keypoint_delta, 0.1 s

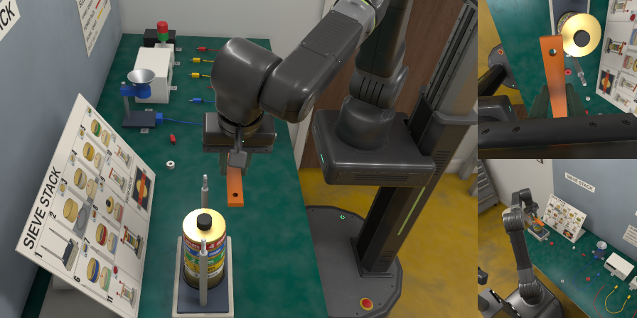R 23 502 519, -1 98 19, -100 0 -5, 25. Base. Camera 1602, 4 68 73, 100 -6 0

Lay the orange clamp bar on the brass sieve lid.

R492505454477500498527500501 B500500500
